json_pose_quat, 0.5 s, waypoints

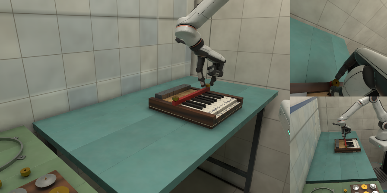R 468 -259 94, -2 -4 -100, -76 -65 4, 12, tips 23 42 177, 22 87 179, 10 63 98, -14 59 89, -30 58 80. Base. Camera 346 758 350, 39 -86 -31, -91 -41 -1
{"arm": {"position": [0.468, -0.259, 0.094], "rotation": [0.023, 0.907, -0.420, -0.002], "gripper": 0.012, "thumb": [0.023, 0.042, 0.177], "index": [0.022, 0.087, 0.179], "middle": [0.010, 0.063, 0.098], "ring": [-0.014, 0.059, 0.089], "little": [-0.030, 0.058, 0.080]}, "base": [0.000, 0.000, 0.000]}

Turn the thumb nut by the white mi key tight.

{"arm": {"rotation": [0.023, 0.907, -0.421, -0.002], "gripper": 0.002, "thumb": [0.003, 0.049, 0.176], "index": [0.041, 0.080, 0.178], "middle": [0.009, 0.063, 0.098]}}
